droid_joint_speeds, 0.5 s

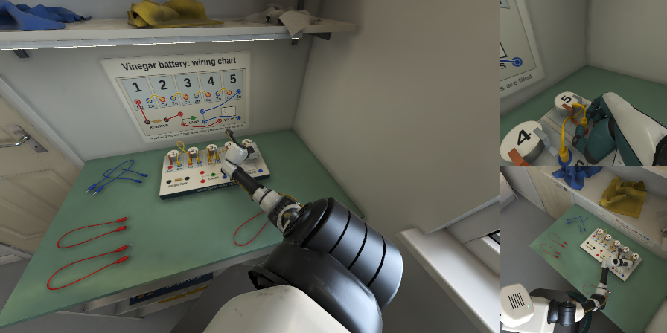R joints 16 29 77 -22 -75 120, 491 -578 893, 53 -25 -81, -34 -94 7, 1, tips 23 35 106, 18 57 108, 6 45 63, -10 43 56, -22 42 51. Torso joints 380. Base. Head -50 45. Camera 51 -67 1483, 44 -54 -72, -77 -64 1

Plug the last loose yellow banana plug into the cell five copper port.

[0.04, 0.03, 0.10, 0.04, -0.11, -0.07, 0.88, -0.011, -0.014, 0.002, -0.002, 0.018, 0.001, 0.000, -0.005, 0.015, 0.000, -0.003, 0.009, 0.001, -0.002, 0.007, 0.000, 0.000, 0.000, 0.000, 0.00, 0.00]
